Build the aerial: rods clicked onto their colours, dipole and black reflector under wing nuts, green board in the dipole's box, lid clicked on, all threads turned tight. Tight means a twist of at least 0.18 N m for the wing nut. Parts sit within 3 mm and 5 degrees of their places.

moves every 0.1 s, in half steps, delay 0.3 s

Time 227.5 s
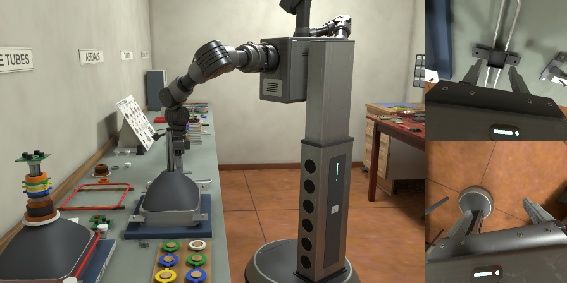C513 R624553808500600500575500566110e682465807 L466611603500600500492500600058e501504568

hold
hold
L502518502
L503536504498500502500
L501544504
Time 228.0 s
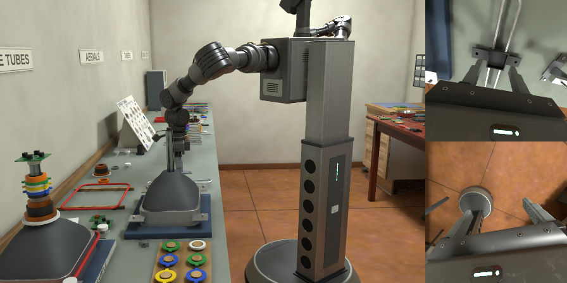C513 R624552808500600500575500566110e682465807 L466612603500600500492500600058e501505568

L500540502
L500530500
L502520500
hold
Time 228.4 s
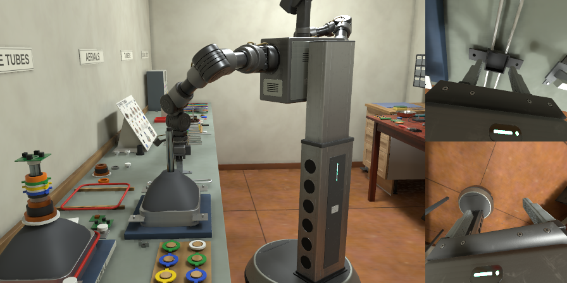C513 R624552808500600500575500566110e682465807 L466617604500600499492501600058e498508570

hold
L500500500
L500500500500500500460
L500500500500500500460
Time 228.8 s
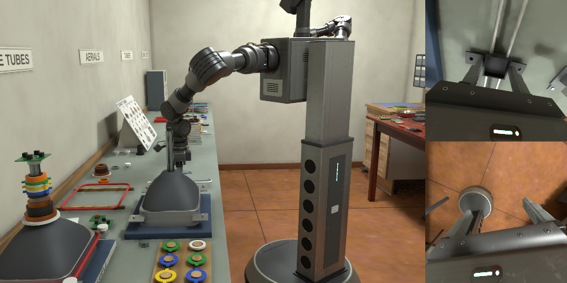C513 R624552808500600500575500566110e682465807 L466622604500600499492501600058e496510571

L500500500500500500460
L500500500500500500460
L500500500500500500490
L500500500500500500490
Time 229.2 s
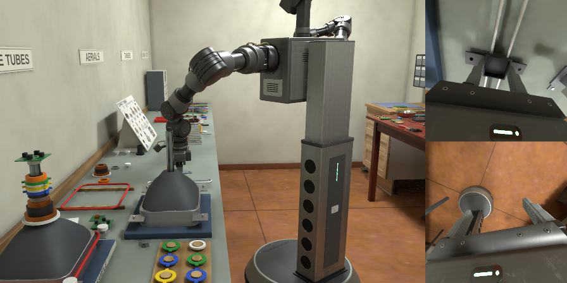C513 R624552808500600500575500566110e682465807 L466622604499600499492500600049e496510571

L500486500500500500490
L500462500e515484490
L501430504e522472487
Re500500498 L501402508e526458487
L499392526500502500500e515454494
L498398548e493462507
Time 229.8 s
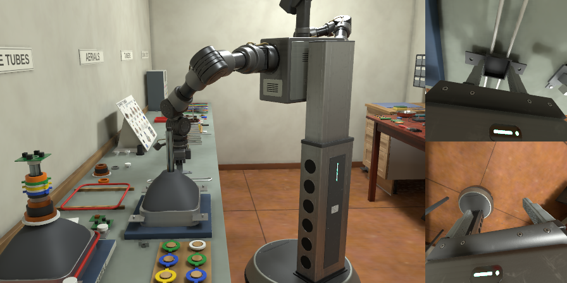C513 R624552808500600500575500566110e682465807 L466619604499600500492500600049e498508570

L494418574e463462523
L493448598500502498500e430472543
L487474613500504498500e407486560
L479492616e400504571
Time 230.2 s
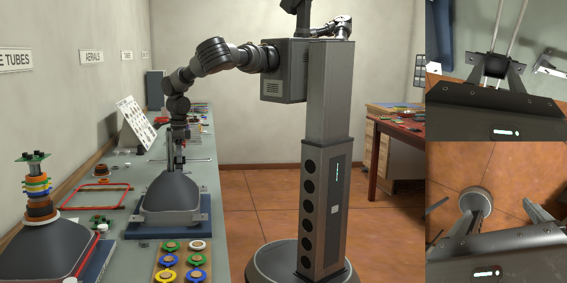C513 R624552808500600500575500566110e682465806 L466599609499600500493500600049e501500568

L474500618500504500500
L478500618
L486500619502504500500
L494500620
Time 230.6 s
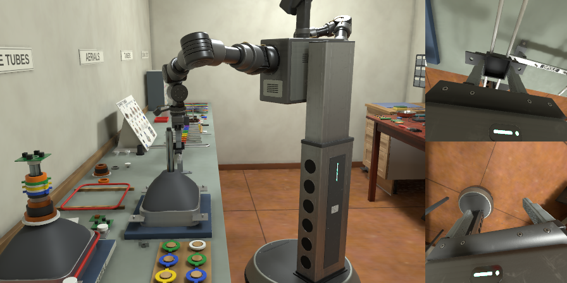C513 R624553808500600500575500566110e682466806 L463592630500600499494501600049e484497579

L501502611500502500500
L507506598500502500500
L510512576500502500500
L509520556
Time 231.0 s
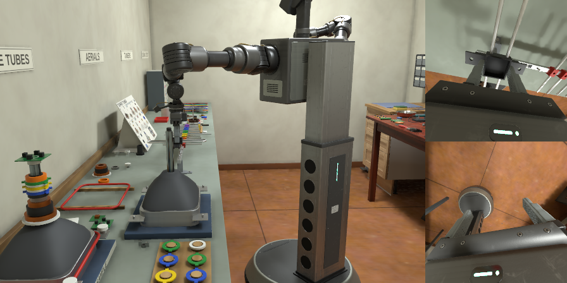C513 R624552808500600500575500566110e682465806 L460592653500600500497500600049e467505597

L508524533
L504526515
L502520502
L500512498
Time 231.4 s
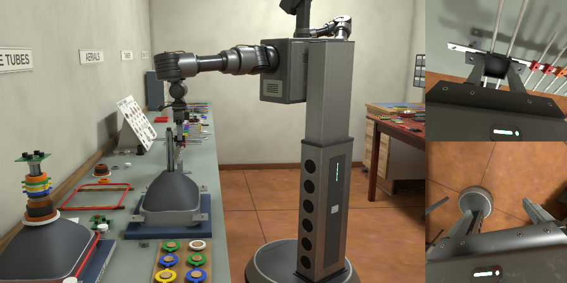C513 R624553808500600500575500566110e682465806 L462594670500600499498501600049e458511613

L500506500
L500502500
hold
L500500500
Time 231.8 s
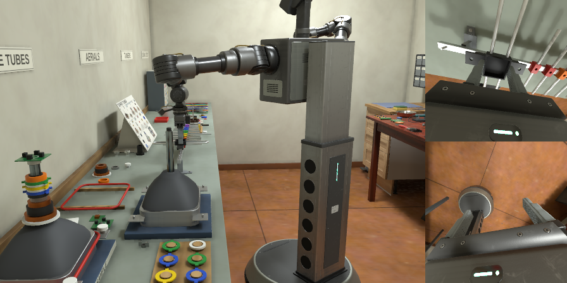C513 R624552808500600500575500566110e682465806 L462598672500600499498501600049e456513615

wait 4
L500500500
L502504498500502500500
L502508498
L502510498
L500510500
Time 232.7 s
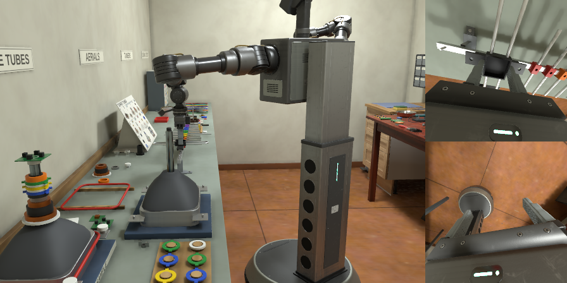C513 R624552808500600500575500566110e682465806 L462599672500600500498500600049e456514615

L500510500
L500512500
L500512500
L500512500
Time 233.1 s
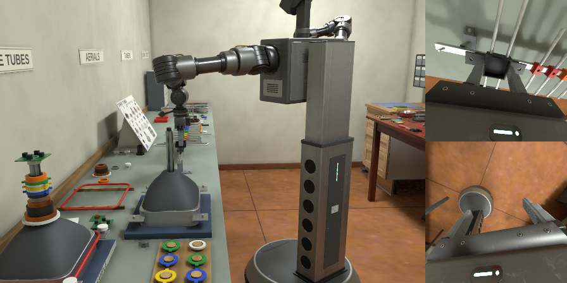C513 R624552808500600500575500566110e682465806 L463601672500600500499500600049e456514615

L500510500
L500510500
L500510500
L500508500
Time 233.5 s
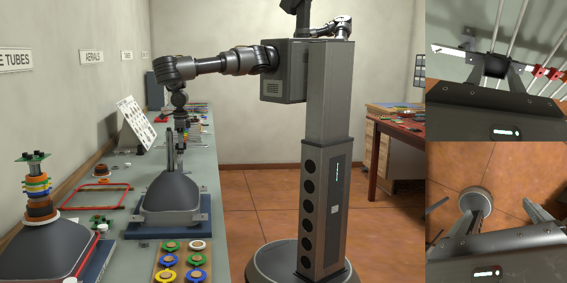C513 R624552808500600500575500566110e682465806 L462604672500600500499500600049e456515616

hold
hold
L500502500500500500510
L500502500500500500509
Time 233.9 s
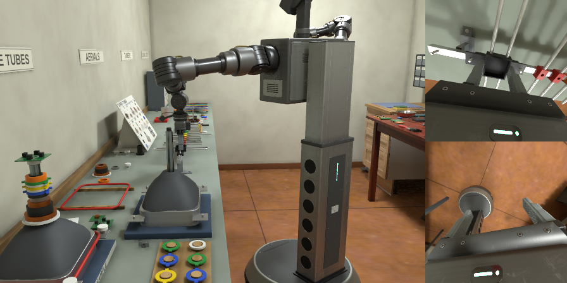C513 R624552808500600500575500566110e682465806 L462606672500600499499501600049e456516616

hold
hold
L500496500
L500476500
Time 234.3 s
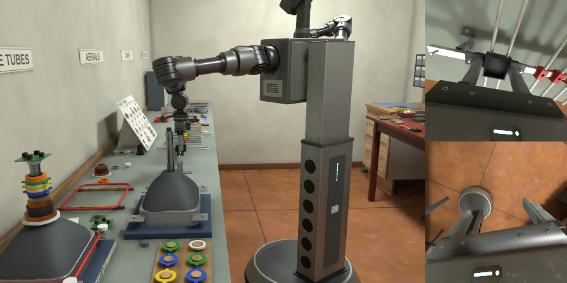C513 R624552808500600500575500566110e682465806 L462606672500600499499501600059e456516616

L497458504500496500500
L492456513500486500500e495484505
L485472520500472500474e491488519
L478484527500466500500e491498523
